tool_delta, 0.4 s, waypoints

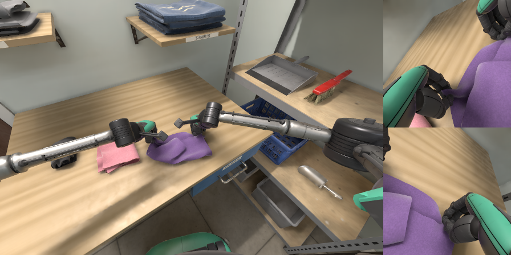R 30 503 410, 2 100 -6, -27 6 96, 0, tips 16 52 118, 21 58 124, 4 54 123, -13 55 122, -27 57 109. L -152 489 368, 1 100 7, -9 7 -99, 0, tips 18 -45 120, 21 -61 125, 4 -57 123, -13 -57 122, -27 -59 110. Base. Head -12 42. Camera 1317, 2 74 67, 100 -2 0

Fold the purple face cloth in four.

R499496503501501500500t503514493i499484494m501495498r500497500l500498500 L500499499t501480490i499518493m500506498r500503500l500504500 B499500500 E499500
